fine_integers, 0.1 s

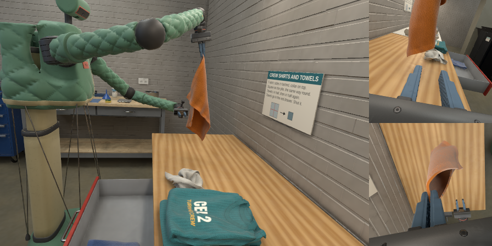R 839 -136 1463, 20 0 -98, -98 0 -20, 3. L 791 167 1029, 3 -100 -7, -100 -3 0, 30. Base. Camera 542 -1461 1387, 16 96 -24, 99 -14 7
83858,-13611,146316,-21141,21162,-2170,256,79055,16746,102878,12832,-12464,11968,2993,0,0,0

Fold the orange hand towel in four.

83848,-13597,146337,-21152,21173,-2156,225,79052,16751,102884,12849,-12480,11957,2993,5,1,-1
